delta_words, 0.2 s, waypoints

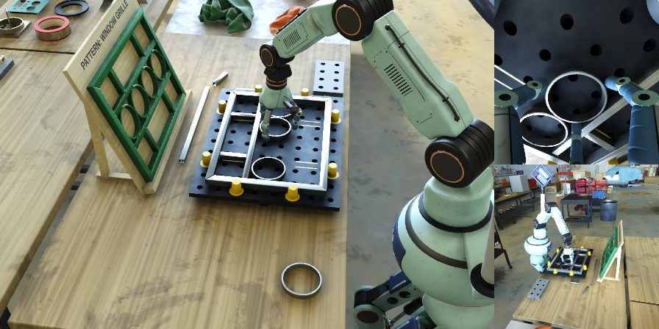R 76 1041 1341, 0 100 0, -100 0 -3, 99, tips 0 -58 146, 50 28 147, -50 28 147. Base. Camera 1098, 0 67 75, 100 1 0

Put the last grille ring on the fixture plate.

R up 17 near 2 tipaway 0 open 1t500500500i500500500m500501499
